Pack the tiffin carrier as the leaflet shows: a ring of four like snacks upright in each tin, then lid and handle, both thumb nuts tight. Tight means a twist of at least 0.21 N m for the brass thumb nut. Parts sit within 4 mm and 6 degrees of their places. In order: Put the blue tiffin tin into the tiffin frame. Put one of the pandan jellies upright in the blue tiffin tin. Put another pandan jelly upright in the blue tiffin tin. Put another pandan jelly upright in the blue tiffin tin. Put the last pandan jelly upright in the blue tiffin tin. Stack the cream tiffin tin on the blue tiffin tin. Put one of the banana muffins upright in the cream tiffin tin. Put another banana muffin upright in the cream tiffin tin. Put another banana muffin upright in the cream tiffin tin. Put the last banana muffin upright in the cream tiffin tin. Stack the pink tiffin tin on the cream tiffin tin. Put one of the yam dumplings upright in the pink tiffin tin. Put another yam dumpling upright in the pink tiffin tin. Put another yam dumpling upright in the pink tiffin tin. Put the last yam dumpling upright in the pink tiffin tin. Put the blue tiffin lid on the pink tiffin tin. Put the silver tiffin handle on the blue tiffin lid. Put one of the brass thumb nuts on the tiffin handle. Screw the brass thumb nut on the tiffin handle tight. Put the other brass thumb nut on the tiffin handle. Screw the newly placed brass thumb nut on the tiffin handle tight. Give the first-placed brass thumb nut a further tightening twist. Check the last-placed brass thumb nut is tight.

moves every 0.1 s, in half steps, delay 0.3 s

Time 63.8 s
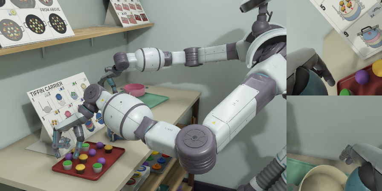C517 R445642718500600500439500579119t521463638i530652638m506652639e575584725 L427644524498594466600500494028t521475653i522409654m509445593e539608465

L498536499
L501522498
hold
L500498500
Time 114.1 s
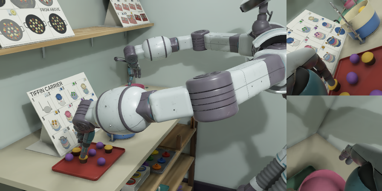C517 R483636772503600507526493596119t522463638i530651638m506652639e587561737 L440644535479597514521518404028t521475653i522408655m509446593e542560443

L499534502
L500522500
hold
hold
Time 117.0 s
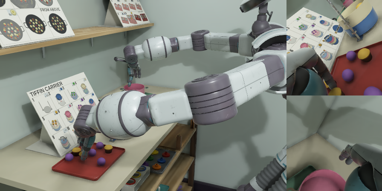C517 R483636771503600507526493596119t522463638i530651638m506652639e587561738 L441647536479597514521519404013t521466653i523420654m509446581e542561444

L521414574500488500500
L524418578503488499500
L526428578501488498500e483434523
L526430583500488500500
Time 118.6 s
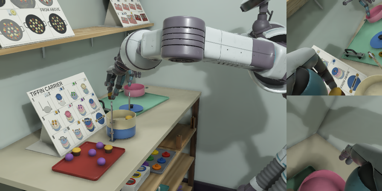C517 R483636772503600507526493596119t522463638i530651638m506652639e587560737 L463608600476597508546519413013t522465653i523420654m509444579e524529469

L503556499
L501528498e497516501
hold
hold
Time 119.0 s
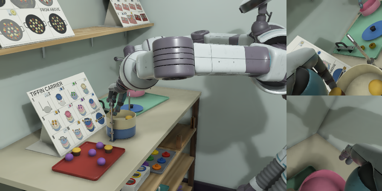C517 R483636772503600507526493596119t522463638i530651638m506652639e588561738 L464627603476597508546519413013t522465653i523420654m509444579e520543472

L500500500
L500502500
L497514501499498497500
L497526501
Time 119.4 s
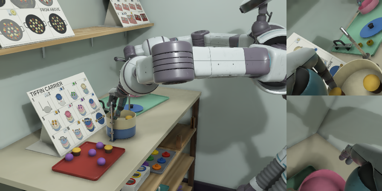C517 R483636772503600507526493596119t522463638i530651638m506652639e588561738 L464632603475597509546519413013t522465653i523420654m509444579e519545472

L497532501
L500528500t501494499i501506499
L500514500t500498500i500502500
Lt500501500i500499500
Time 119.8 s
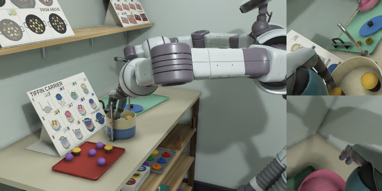C517 R483636772503600507526493596119t522463638i530651638m506652639e588561738 L464636603477597508547518414013t522465653i523420654m509444579e519546473

L500500500
Lt500501500
Lt500501500i500499500
Lt500503500i499497500
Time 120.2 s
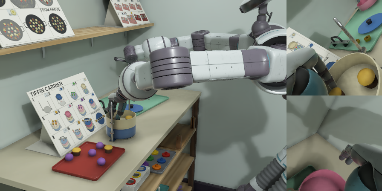C517 R483636772503600507526493596119t522463638i530651638m506652639e587561738 L464639603477597508547518414014t522466653i523419655m509444579e518549473

Lt500506500i499493500m500501504
Lt500506500i499493500m500500507
Lt500503500m500500507
Lm499500508
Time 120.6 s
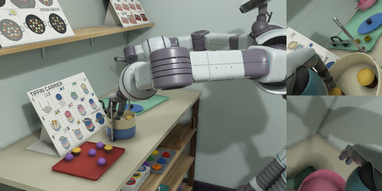C517 R483636772503600507526493596119t522463638i530651638m506652639e588561738 L464639603476597508547518414018t521469653i523417655m509444579e518549473

Lm499501506
Lm500501505
Lm500500503
Li500501500
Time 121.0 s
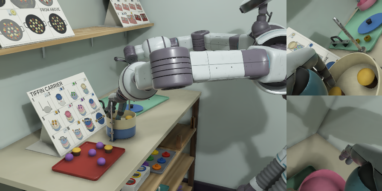C517 R483636772503600507526493596119t522463638i530651638m506652639e588561738 L464639603476597508547518414025t521473653i522410655m509445588e518549473

hold
Lm500500501
L500496500
L500478500
L500454500500498500500t500503500i500498500
L500430500498488499500e505460498
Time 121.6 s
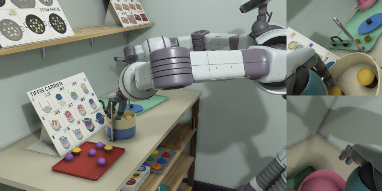C517 R483636772503600507526493596119t522463638i530651638m506652639e588561738 L464639603476597508547518414025t521473653i522411655m508446592e518549473

L501416498496478500500e505450504
L501410496493470502500
L501412492491464501500
L502426477490460498500
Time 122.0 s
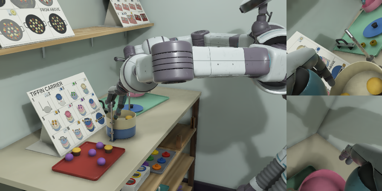C517 R483636772503600507526493596119t522463638i530651638m506652639e588561738 L464628603476597506551518416028t521475653i522409655m509446593e519544472

L499430463491460501500e505456504
L500456444491460501500e510466495
L500486427490460498500e512484485
L497514422491460496500e509496486
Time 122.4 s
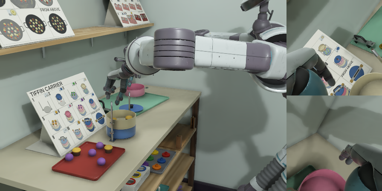C517 R483636772503600507526493596119t522463638i530651638m506652639e587560737 L464612600476597496569515429028t521476653i522409655m509446593e520535473

L496534421491460496500e504506489
L496548426491460496500e500512496
L496550430491460496500e497510503
L498558433489460496500
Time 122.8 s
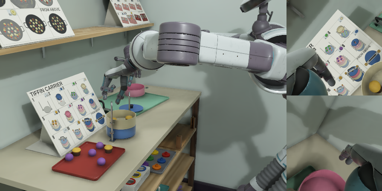C517 R483636771503600507526493596119t522463638i530651638m506652639e587561738 L464608584480597483588510454028t521476653i522409655m509446593e523531470

L496560437491460496500
L496570443491460495500
L495576451491460495500e480528525
L495582462492460493500e474532535
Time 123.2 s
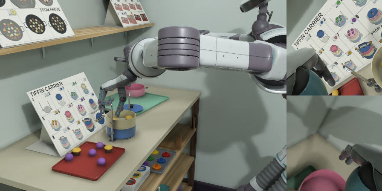C517 R483636772503600507526493596119t522463638i530651638m506652639e587561738 L463619569489596473598506480028t521476653i522409655m509446593e523534469

L495584473494460493500e473538539
L497576484493470495500e476536536
L498552493496480499500e482522530
L501534496496490499500
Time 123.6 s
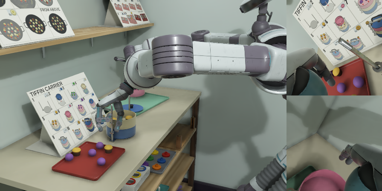C517 R483636771503600507526493596119t522463638i530651638m506652639e587561738 L463632560500595468600502505028t521476653i522409655m509446593e519540473

L501514498498496499500
hold
hold
L498520499
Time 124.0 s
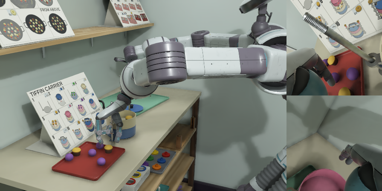C517 R483636772503600507526493596119t522463638i530651638m506652639e587561738 L463644557508594466598500522028t521476653i522409655m509446593e515546479

L496538499500502500500
L496546499
L498538499
L500522500
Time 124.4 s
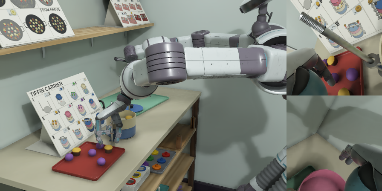C517 R483636772503600507526493596119t522463638i530651638m506652639e588561738 L463646557508594466598500522028t521476653i522409655m509446593e515547480

hold
hold
Lt500498500i500502500
Lt500495500i500505500
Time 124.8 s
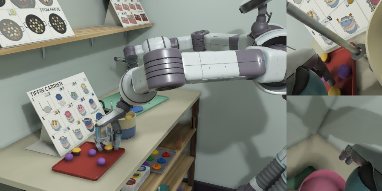C517 R483636772503600507526493596119t522463638i530651638m506652639e588561738 L462653557507594466598500521028t521476653i522409655m509446593e514551481

hold
Lt500496500i500505500
Lt500497500i500505500
Lt500497500i501505500
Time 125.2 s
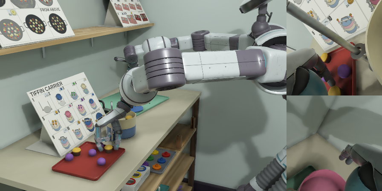C517 R483636772503600507526493596119t522463638i530651638m506652639e588561738 L462653557507594466598500521024t521473653i522411655m509446593e514551481

Lt500497500i501505500
Lt500501500i500502500
Lt500498499i500503499m500500499
Lt501494499i501506498m500500497
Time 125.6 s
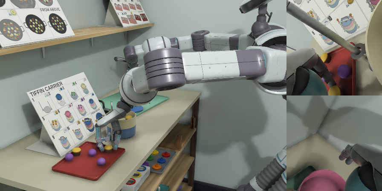C517 R483636772503600507526493596119t522463638i530651638m506652639e588561738 L462653557507594466598500521018t521470653i523417655m509446593e514551481

Lt501491498i501508498m500501496
Lm500500496
Lt501492499m500500496
Li501507499m500500496
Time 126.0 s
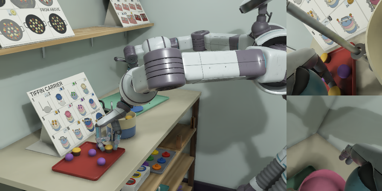C517 R483636772503600507526493596119t522463638i530651638m506652639e588561738 L462653557507594466598500521017t521469653i523419654m509446592e514551481

Lm500500496
L500498500t500492498i501508498m500500496e501492503
L500486500e501486503
L499468502t501492498i501508498m500500496
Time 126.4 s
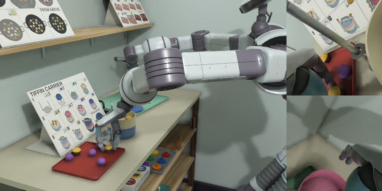C517 R483636772503600507526493596119t522463638i530651638m506652639e588561738 L462653557507594466598500521014t522467653i523420654m509446586e514551481

L505454508
L504430519500498500500
L505410527500496500500m500499498e500456506
L509396533500494500500e497444518
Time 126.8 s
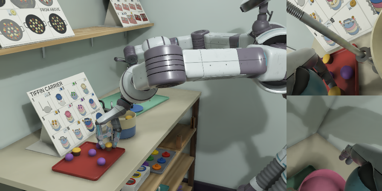C517 R483636772503600507526493596119t522463638i530651638m506652639e587561737 L463649557507594466598500521013t521466652i523421654m509446582e515549481

L512392543501494498500e496446522
L515394551499494497500e492452533
Re498500499 L519406558498494499500e489456547
L522408572498492499500e485450563
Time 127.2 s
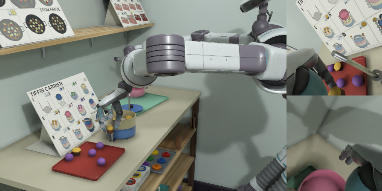C517 R483636771503600507526493596119t522463638i530651638m506652639e587561738 L464633562508594467597500523013t522466652i523421654m509445579e515541482

L524420584500492500500e481456574
Re502506501 L531444589499494497500e483454585
L528470585498494499500e488448589
L525502576500494500500e487472580
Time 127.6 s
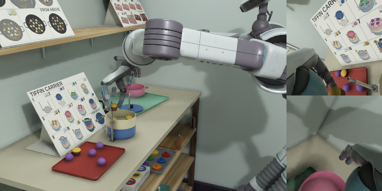C517 R482635772503600507526493596119t522463638i530651638m506652639e587560738 L468609577510594467596500528012t522466652i523421654m509445579e513531490

L520554555501494498500e480522565
L509584538500494500500e479546550
L506612517e480562537
L501606509500498500500e485556522
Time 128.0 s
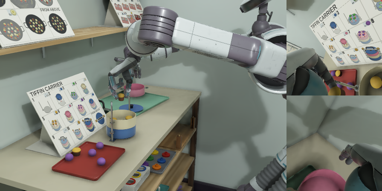C517 R483636772503600507526493596119t522463638i530651638m506652639e587561738 L474606594511594468595500532012t522466652i523421654m509445579e510523508

L501582503e490546515
L504558501e494530511
L503530499
L500510500
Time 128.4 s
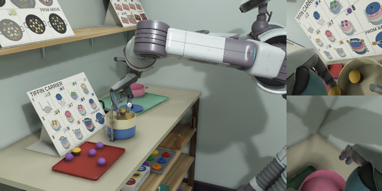C517 R482636772503600507526493596119t522463638i530651638m506652639e587561738 L475627597513594467594499535012t522466652i523421654m509445579e506534517

hold
hold
L500512500
L500524500502500501500
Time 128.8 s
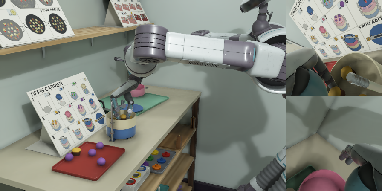C517 R483636772503600507526493596119t522463638i530651638m506652639e588561738 L476633597512594467594500535012t522466652i523421654m509445579e505538518

L501530498
L501524498t501495499i500505499
L500516500t500498500i500502500
Lt500501500i500499500
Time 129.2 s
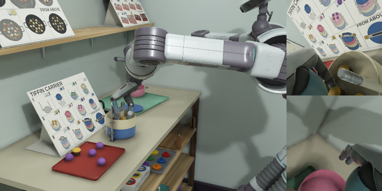C517 R483636772503600507526493596119t522463638i530651638m506652639e587561738 L476636597512594468594500535012t522466652i523421654m509445579e505540518

L500500500
Lt500501500
Lt500501500i500499500
Lt500503500i499497500
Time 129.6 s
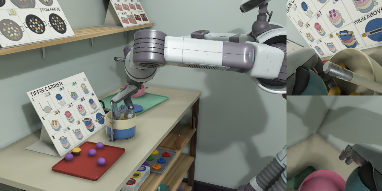C517 R483636772503600507526493596119t522463638i530651638m506652639e587561738 L476639597512594468594500535015t521467652i523420655m509445579e504542518

Lt500506500i499493500m500501504
Li499493500m500501508
Lm500502509
Lt500501501m500500508
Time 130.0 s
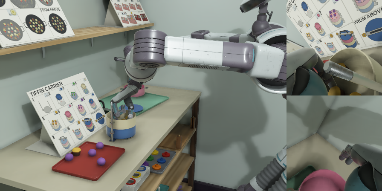C517 R483636772503600507526493596119t522463638i530651638m506652639e587561738 L476639597512594468594500535017t521468652i523418654m509445579e504542518

Lm500499506
Lm500500503
Lm500500502
hold
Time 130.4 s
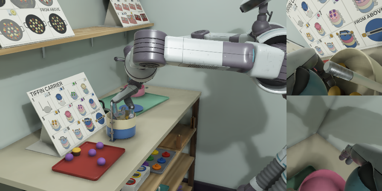C517 R483636772503600507526493596119t522463638i530651638m506652639e587561738 L476639597512594468594500535025t521474653i522411655m509447588e504542518

L500496500m500499501
L500480500
L500456500500502500500t501501500i500498500e505470493
L500430500503508503500t500502500e510450480
L501412498507516505500i500498500
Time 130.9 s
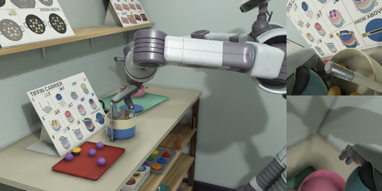C517 R483636772503600507526493596119t522463638i530651638m506652639e587561738 L476639597512594468594500535025t521474653i522411655m509446592e504542518

L499404491511526506500
L493402485514532508500e527450418
L481410471516534508500e536458400
L468422460517534506500e542470390
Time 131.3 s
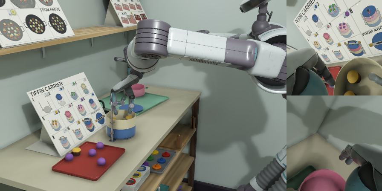C517 R483636772503600507526493596119t522463638i530651638m506652639e587561738 L476623597507595470596501527028t521475653i522409655m509445593e506533514

L452450446517534506500e546494378
L439472434518534504500
L436506427518534503500
L434526426518534503500e553552383
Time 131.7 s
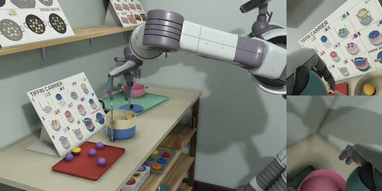C517 R483636772503600507526493596119t522463638i530651638m506652639e587561738 L471607593497598479600504506028t521475653i522409655m509445593e513525494

L436538427520534503500e555550395
L437542429521534501500e554550409
L439550430522534500500e551552421
L439550434520536499500e542544439
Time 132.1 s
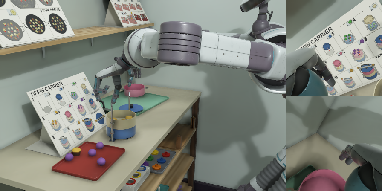C517 R483636771503600507526493596119t522463638i530651638m506652639e587561737 L457606578491599494597508479028t521475653i522409655m509445593e523531470

L442556438520534499500e531536458
L449570442519532496500e519536473
L453560450518528498500e510532485
L460554459516524497500
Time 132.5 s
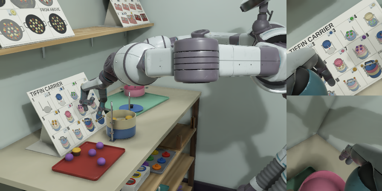C517 R483635772502600507526493596119t522463638i530651638m506652639e588560738 L446614566491599507590511459028t521475653i522409655m509445593e533539454

L467556464514522497500
L468558465512522496500
L468558466512524496500
L471558470512524496500
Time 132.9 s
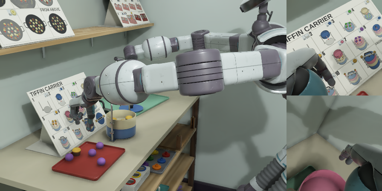C517 R483636772503600507526493596119t522463638i530651638m506652639e587561738 L436628556498598521579515440028t521475653i522409655m509445593e535546451

L482554480510518497500
L491542490505512498500
L498522499
hold
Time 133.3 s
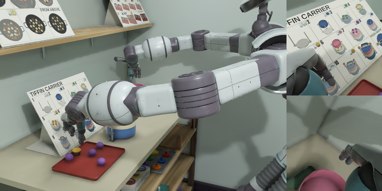C517 R483636772503600507526493596119t522463638i530651638m506652639e587561738 L431638550504596528570517430028t521475653i522409655m509445593e534561452

hold
hold
L500518500502500501500e499504502
L500534500
